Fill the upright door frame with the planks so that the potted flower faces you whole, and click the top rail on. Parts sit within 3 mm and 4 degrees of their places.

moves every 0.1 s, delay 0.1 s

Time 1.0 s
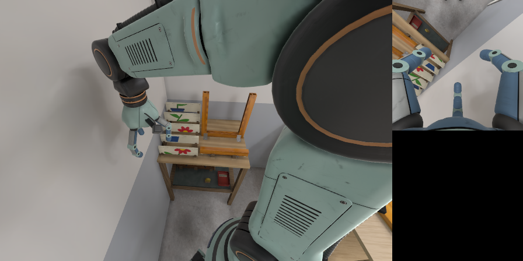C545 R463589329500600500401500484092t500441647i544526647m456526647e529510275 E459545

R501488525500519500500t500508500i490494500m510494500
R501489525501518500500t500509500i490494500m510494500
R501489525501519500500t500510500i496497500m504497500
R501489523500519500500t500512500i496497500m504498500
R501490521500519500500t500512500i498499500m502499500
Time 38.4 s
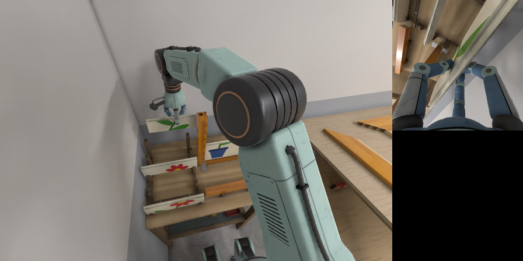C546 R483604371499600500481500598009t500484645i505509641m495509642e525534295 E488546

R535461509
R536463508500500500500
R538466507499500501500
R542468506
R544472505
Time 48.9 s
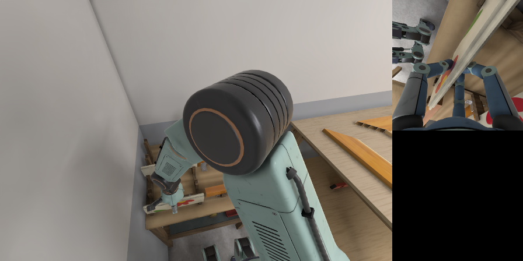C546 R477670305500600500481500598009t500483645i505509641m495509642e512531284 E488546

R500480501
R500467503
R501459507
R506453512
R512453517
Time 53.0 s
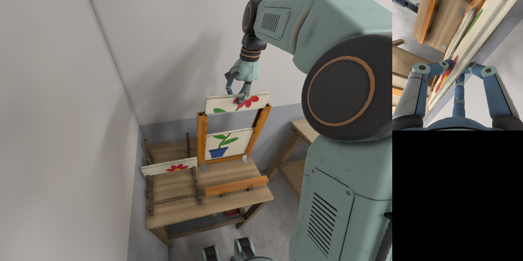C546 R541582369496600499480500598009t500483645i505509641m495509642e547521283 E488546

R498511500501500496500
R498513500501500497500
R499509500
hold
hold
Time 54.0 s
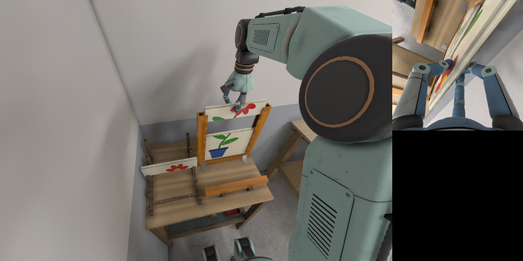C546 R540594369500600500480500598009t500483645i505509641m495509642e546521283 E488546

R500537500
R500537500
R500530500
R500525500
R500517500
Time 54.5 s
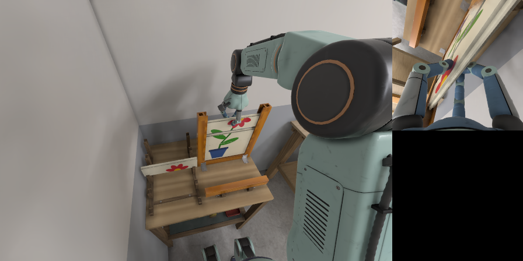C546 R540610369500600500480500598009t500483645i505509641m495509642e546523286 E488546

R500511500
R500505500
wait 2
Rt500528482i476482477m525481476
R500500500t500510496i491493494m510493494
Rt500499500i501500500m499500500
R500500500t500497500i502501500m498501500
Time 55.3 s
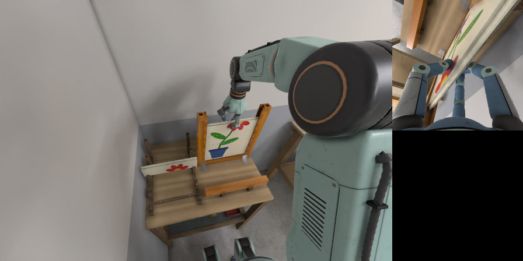C546 R540614369500600500480500598009t500483645i505509641m495509642e546524287 E488546

Rt500495500i504502500m496502500
Rt500487500i514505503m486506502
R500499500t500486501i516506504m484506504
R500492500t500493501i515504504m485504504
R500483499i509502502
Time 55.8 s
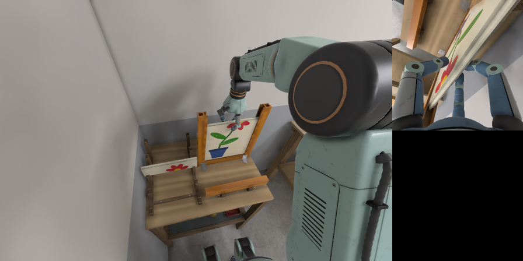C546 R540614369500600500480500598037t500468646i519514645m481515645e546523287 E488546

R499475497i505500501m495500501
R497470492i503500501
R491473481m498500500
R485478470
R478487462
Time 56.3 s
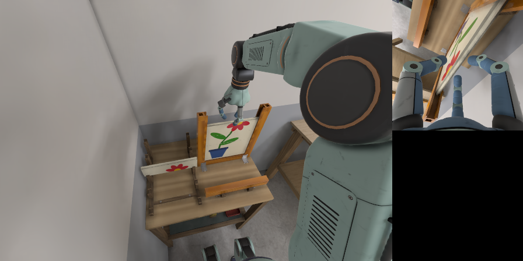C547 R537600363500600500480500598045t500469647i526515647m474515647e546518277 E488546

R473495459
R467505464
R462513471
R458519478
R456522483
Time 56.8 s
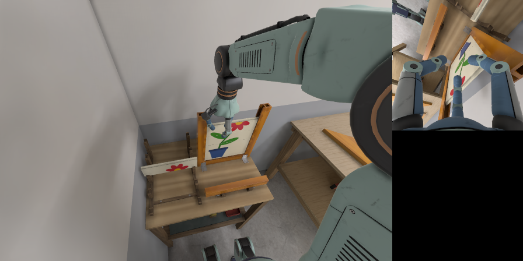C546 R522601346501600500480500598046t500469647i526515647m473515647e545514266 E488546

R456523488
R455524490
R454526493
R455526497
R456527501
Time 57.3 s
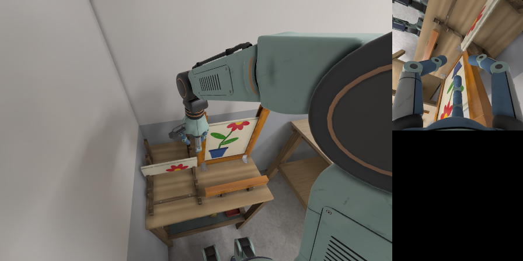C546 R498614339501600500480500598046t500469647i526515647m473515647e538516271 E488546

R457528504
R460530505
R464531506
R472530506
R480527504
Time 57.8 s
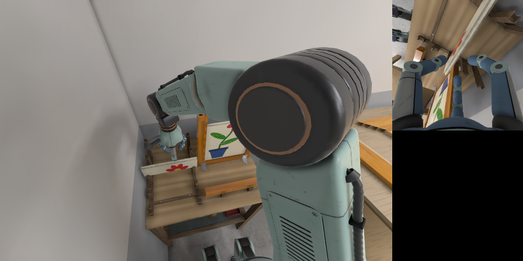C546 R474631341501600499480501598046t500469647i526515647m473515647e522528285 E488546

R489520503
R494514501501500501500
R498507500
R499502500
hold
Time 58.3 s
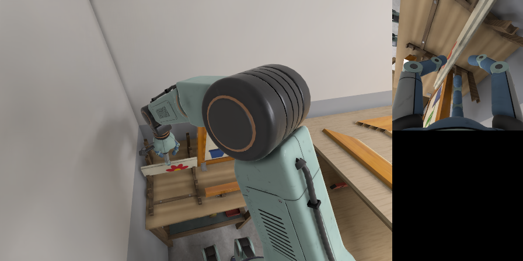C546 R469639342501600500480500598046t500469647i526515647m473515647e518531288 E488546

R500500500
R500501500
R501505500
R501511499
R501517499
R500522499
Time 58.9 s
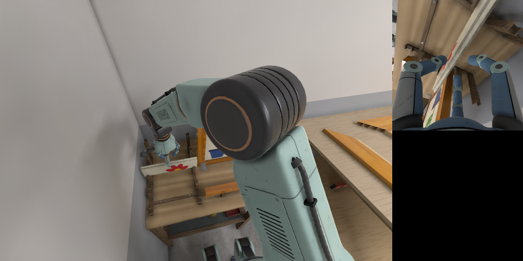C546 R469643342500600500480500598046t500469647i526515647m473515647e517532289 E488546

R500521499
R500518500500500501500t500505500i495497500m504498500
R500514500t500512500i489494500m511494500
R500510500t500512500i489494500
R500505500t500512500i490494500m511494500
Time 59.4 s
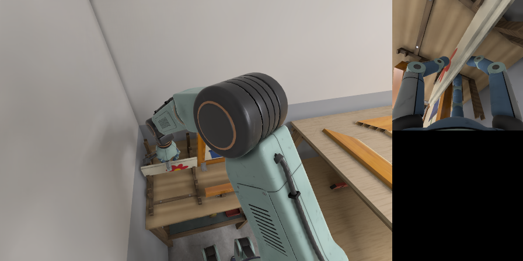C546 R469652342500600500480500598032t500476647i520512647m479512647e515535292 E488546

Rt500509497i489493495m511494495
Rt500521488i473484481m526485482
Rt500532476i463477463m536478465
Rt500532478i470479471m528479473
Rt500535476i474477474m524478476
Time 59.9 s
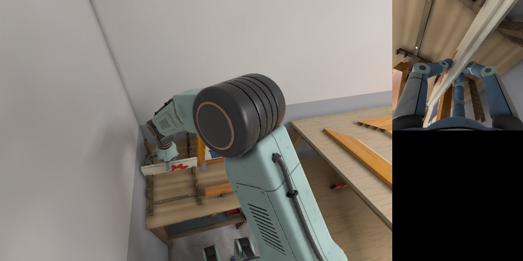C546 R469653342500600500480500598009t500483645i505509642m495509641e515536292 E488546

Rt500535475i469477466m530477468
Rt500536474i469476465m530477467
hold
hold
R501492500t500535475i469477466m530477468
R502482500
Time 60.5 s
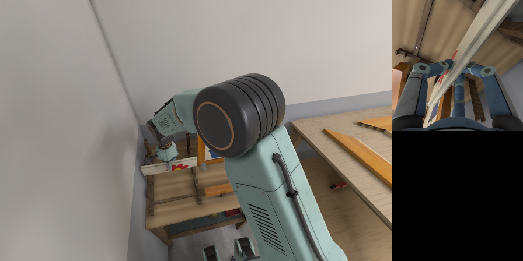C546 R469653342500600500480500598009t500483645i505509642m495509641e515536292 E488546

R506471499
R512463498i470477466m529477468
R520459497i470477467
R526458496m529477469
R529459496t500535476
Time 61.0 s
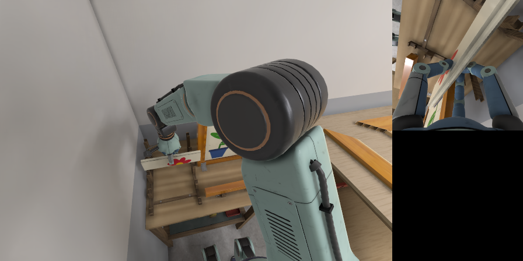C546 R475637341499600500480499598009t500483645i505509642m495509642e523528285 E488546

R531459496
R532461497
R533461499t500534476
R533462502499500500500m529478469
R533462505
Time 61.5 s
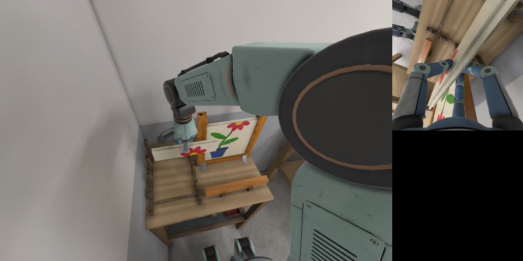C546 R492615339499600500480499598009t500483645i505509642m495509642e536517273 E488546

R533462508
R533462511500501500500
R533463514499501501500
R533463516
R532466518
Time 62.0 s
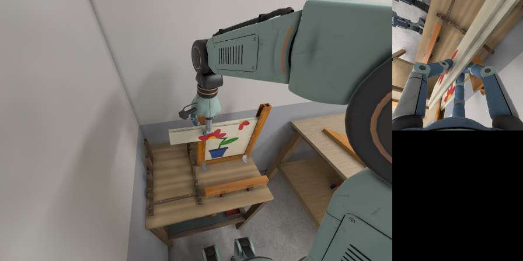C546 R511592345497600499481500598009t500483645i505509642m495509642e544514266 E488546

R531467520500500500500
R533469523
R533472526500500500500
R531480530
R529489532500500500500
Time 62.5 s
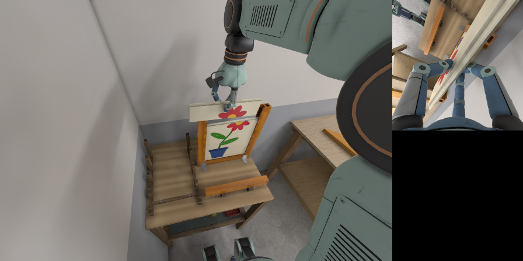C546 R529575357495600499481500598009t500483645i505509642m495509642e546517274 E488546

R524498530
R518502526500500501500
R512504519
R508504512
R504502505
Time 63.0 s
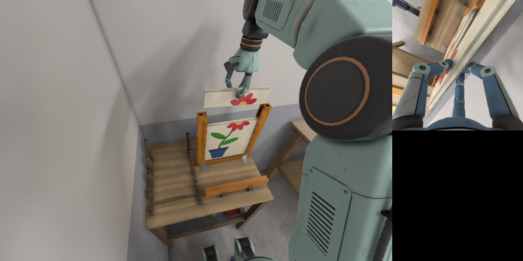C546 R539575370494600498481500598009t500483645i505509642m495509642e547523286 E488546

R501500501
hold
hold
R499503497500500499500
R499506494
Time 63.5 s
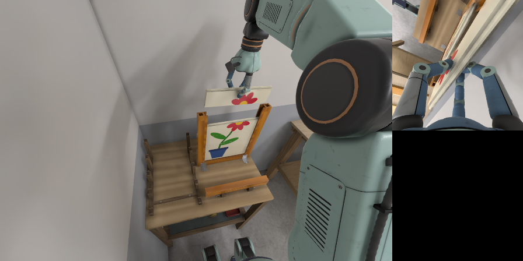C546 R540575371495600499481500598009t500483645i505509642m495509642e547522285 E488546

R499507495500499499500
R500508497
R500508499
R501507500
R502507500
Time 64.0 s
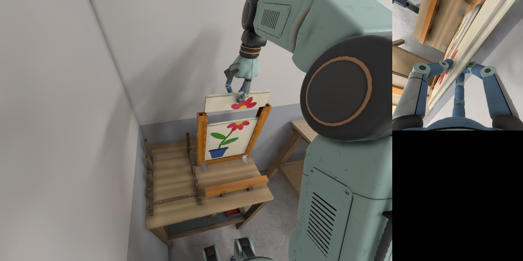C546 R540580369496600499480501598009t500483645i505509642m495509642e547521284 E488546

R503506501
R501506501500500498500
R499508500500500497500
R498512499500500497500
R498514500501500497500
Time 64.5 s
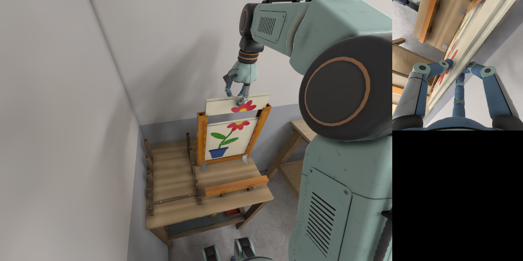C546 R540584369499600499480501598009t500483645i505509642m495509642e547521284 E488546

R499509500
hold
R500500500
hold
R500501500
R500507500
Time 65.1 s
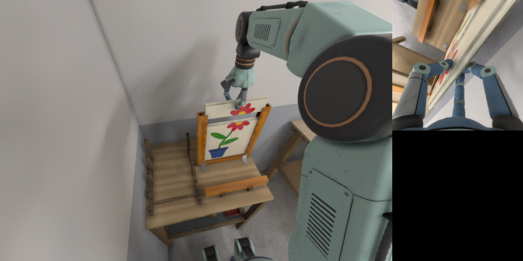C546 R540587369501600499480501598009t500483645i505509642m495509642e546521283 E488546

R500515500
R500520500
R500522500
R499517500
R499511500
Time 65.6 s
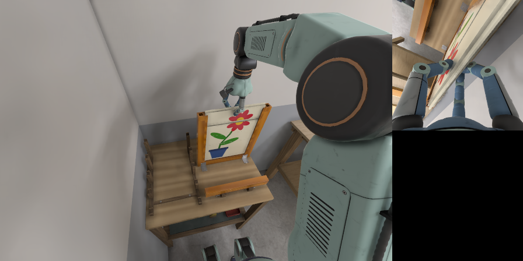C546 R540596369501600499480501598009t500483645i505509642m495509642e546522284 E488546

R500505500
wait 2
R500501500t500519490i483487486m517487487
R500500500t500501500i499500500m501500500
Rt500498500i502501500m498501500
Rt500496500i503502500m497502500
Rt500490499i512505501m489504501
Rt500486500i516505503m485505503
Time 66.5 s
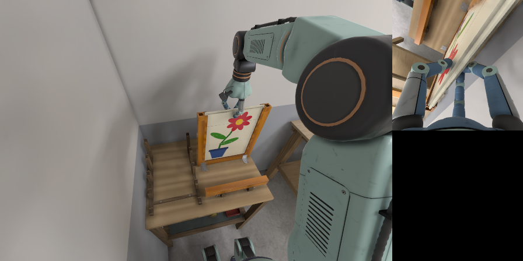C546 R540598369501600499480501598016t500479646i508511643m492511642e546522284 E488546

R500499500t500494501i512502503m489502504
R500492500t500488501i517506502m482506503
R500483499t500492501i513505502m486506502
R501476496i511505501m488505501
R502473492
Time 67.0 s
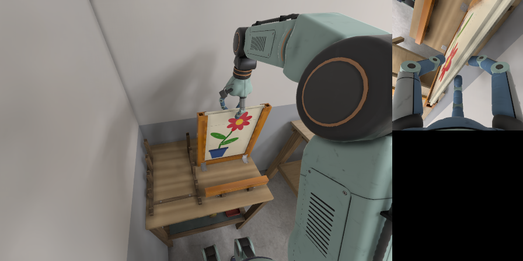C546 R540594369501600499480501598052t500464647i528517646m472517646e546521284 E488546

R504479483
R506489475
R507504468i501500500
R507518466
R507531469
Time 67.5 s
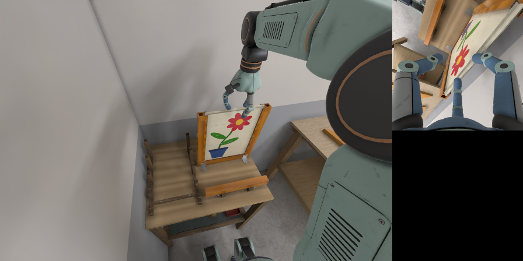C546 R542587358501600500480500598061t500461647i533519647m467519647e547516273 E488546

R506540472
R505545475
R505547477
R505547480
R505548481
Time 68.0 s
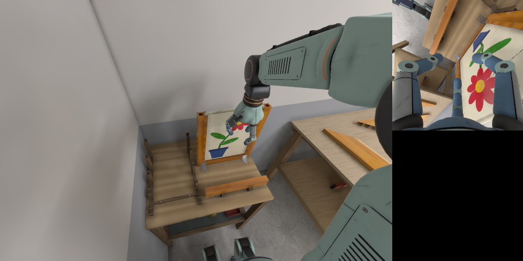C546 R545611342501600499480501598061t500461647i534519647m467519647e548513264 E488546

R504548482
R504548482
R504549482501500501500
R504549483
R503548485
